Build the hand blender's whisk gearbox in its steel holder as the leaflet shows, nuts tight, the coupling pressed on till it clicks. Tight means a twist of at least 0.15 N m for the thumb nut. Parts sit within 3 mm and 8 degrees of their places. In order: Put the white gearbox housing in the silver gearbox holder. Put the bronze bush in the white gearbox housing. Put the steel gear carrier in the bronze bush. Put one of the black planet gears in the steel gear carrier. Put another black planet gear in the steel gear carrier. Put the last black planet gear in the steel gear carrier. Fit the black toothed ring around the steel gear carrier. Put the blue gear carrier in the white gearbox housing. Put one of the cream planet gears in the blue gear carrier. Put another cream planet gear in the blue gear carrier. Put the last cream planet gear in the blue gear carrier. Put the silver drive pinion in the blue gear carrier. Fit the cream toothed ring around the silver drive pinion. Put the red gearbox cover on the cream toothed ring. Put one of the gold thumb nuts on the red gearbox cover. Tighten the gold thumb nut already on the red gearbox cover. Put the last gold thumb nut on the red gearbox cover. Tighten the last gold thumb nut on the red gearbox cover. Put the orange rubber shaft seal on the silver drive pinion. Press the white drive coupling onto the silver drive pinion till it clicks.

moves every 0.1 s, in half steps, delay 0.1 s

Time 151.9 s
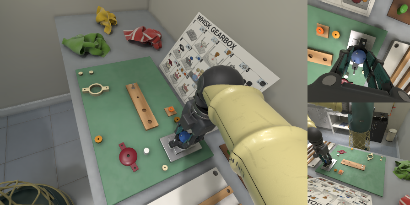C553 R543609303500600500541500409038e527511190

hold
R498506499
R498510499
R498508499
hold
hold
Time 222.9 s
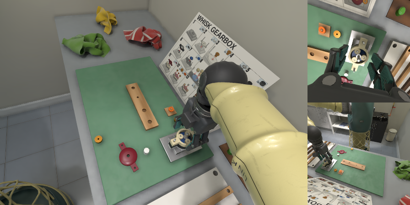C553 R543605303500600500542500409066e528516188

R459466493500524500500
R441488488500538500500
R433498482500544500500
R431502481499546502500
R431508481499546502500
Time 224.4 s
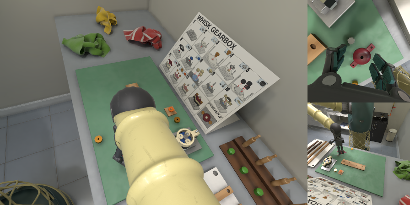C553 R500619291500600500449500414075e526510185

R497502501
hold
hold
hold
hold
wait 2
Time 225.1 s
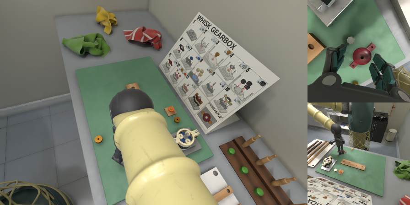C553 R500619292500600500449500414075e526511186

R501500498
hold
hold
hold
R500496500500488500500
R498492499500472500500
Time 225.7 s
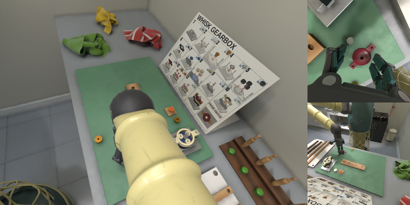C553 R500620291500600500449500414075e526511185

R498492499500454500500
R497494501500438500500
R496496499500428500500e504512493
R497496498498422499500
R499498497498420499500
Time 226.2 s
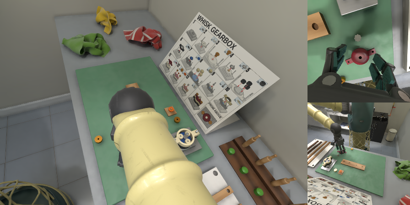C553 R500618291500600500495500400075e527512184

R498500499500418500500
R496500499500420500500e503514492
R497498498500418500500
R497498498500418500500
R496498499500418500500
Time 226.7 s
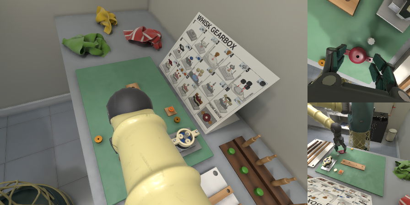C553 R499618290500600500567500426075e527515182

R496500499500420500500
R498500499500418500500
R498500499500418500500e503512495
R497502498500420500500
R497502498498420499500
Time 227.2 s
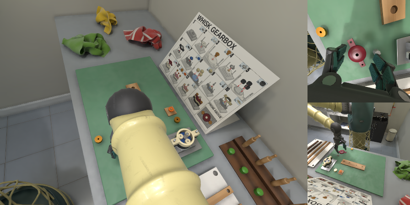C553 R499617290500600500600500495075e528516181

R497500498498420499500
R496502499500422500500
R498502499500428500500e503514495
R498502499500440500500
R498506499500452500500
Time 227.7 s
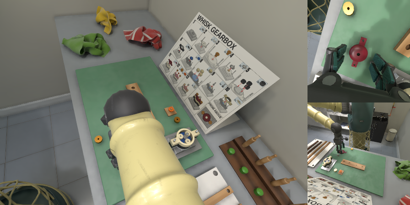C553 R498618289500600500576500565075e528519180

R497506501500468500500
R497506501500482500500
R500504500500492500500
R500500500
hold
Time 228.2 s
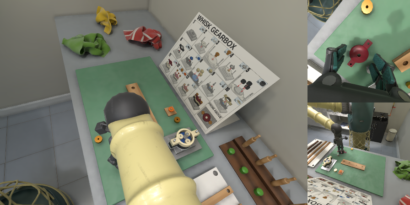C553 R498620289500600500556500583075e529520180

hold
hold
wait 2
R497512501500502500500
R496522502
R496522502500502500500
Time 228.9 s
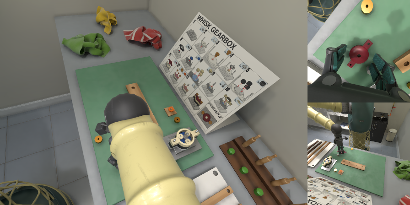C553 R498621289500600500556500583075e529520181

R499518502
hold
R500502500
R498500499500500500485
R497500501
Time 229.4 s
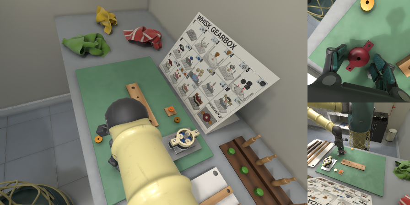C553 R498624290500600500557500582075e529521182

hold
hold
R500498500500500500485
hold
hold
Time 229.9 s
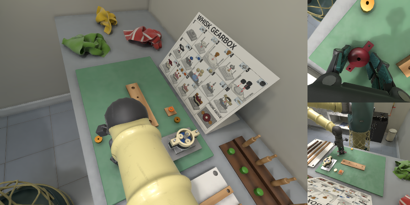C553 R497624290500600500557500582056e529521182

hold
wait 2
R500480500
R502460501500502500500
R512452503500516500500
R526450508500532500500
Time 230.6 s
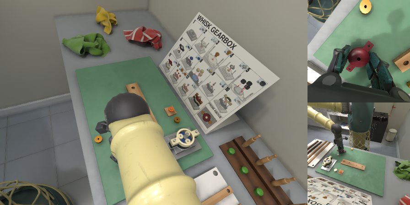C553 R498619290500600500559500581056e529520181

R545450515500550500500
R559448519498564499500e495484497
R566448519500574500500
R571450520500578500500
R571458520500578500500
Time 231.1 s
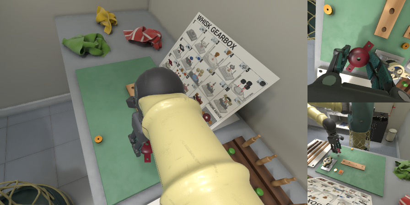C553 R513605294499600500593500536056e527515179

R570470522498578499500
R570480522499578497500
R569490519501576498500
R563496517501570498500
R557498516501562498500
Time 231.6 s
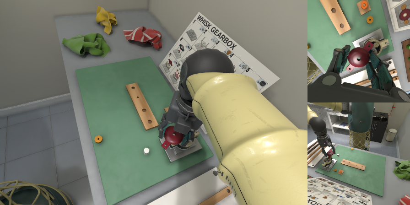C553 R533599300499600500593501463056e526510183

R543500514500550500500
R533502512500538500500e503502514
R521506509499526497500e503506509
R511508505499514497500e501502506
R503506502
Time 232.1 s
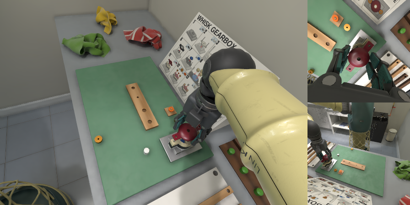C553 R542600303500600500572500430056e526510188

R500500500500502500500
hold
hold
R499500502
hold
R498498499
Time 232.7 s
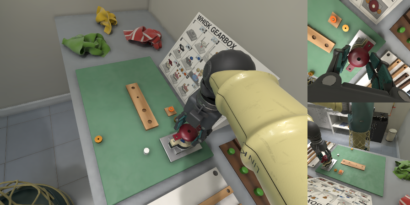C553 R543601303500600500571500429056e526510188

hold
hold
hold
hold
R499504502
R499508502
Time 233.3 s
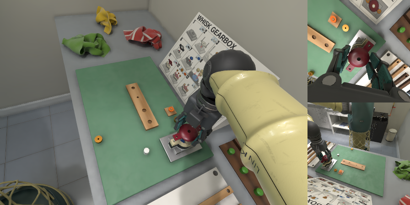C553 R543601303500600500571500429056e526510188

R500508500
R500506500
hold
hold
hold
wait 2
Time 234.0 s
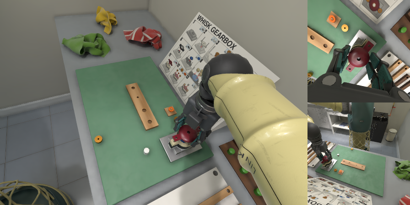C553 R543602303500600500571500429056e526510189

R499504502
R499508502
R498508499
R498506499
R497504501
R499504502
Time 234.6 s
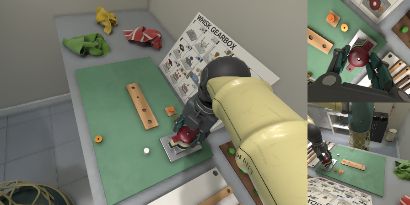C553 R543604303500600500571500429056e527511189

hold
hold
hold
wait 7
R499504502
R499508502
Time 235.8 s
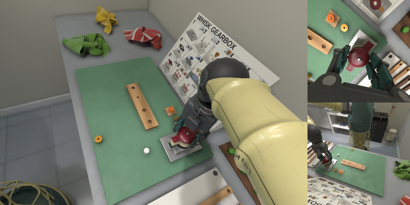C553 R543605303500600500571500429056e527511189

R499510502
R498506499
R498504499
R499506502
R499504502
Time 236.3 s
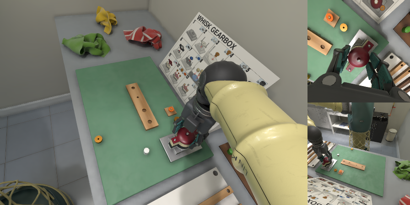C553 R543607303500600500571500429056e527512189

hold
hold
hold
hold
R500500500500500500510
hold
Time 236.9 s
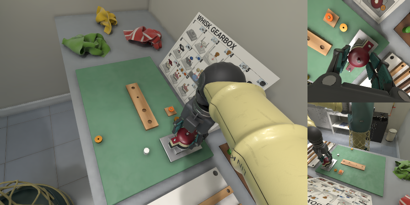C553 R543608303500600500571500429056e527512190

hold
hold
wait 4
R497478501
R498460503500498500470
R497458519500484500500
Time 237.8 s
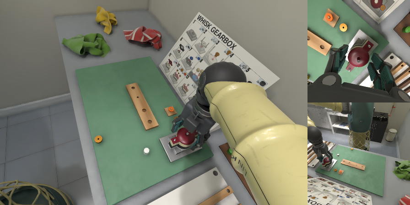C553 R543606303500600500571500429066e527511189

R496468538500468500500
R496484554500458500500
R497496560500452500500
R496506562500448500500
R496516557501450498500
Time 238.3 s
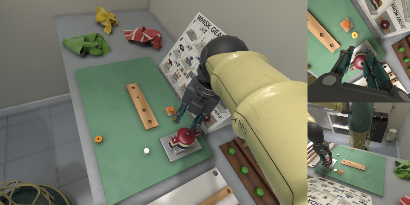C553 R542599314500600500589500454036e527510199

R498538551501458498500
R497558541500466500500
R497566527500478500500
R498558513501490498500
R499542502
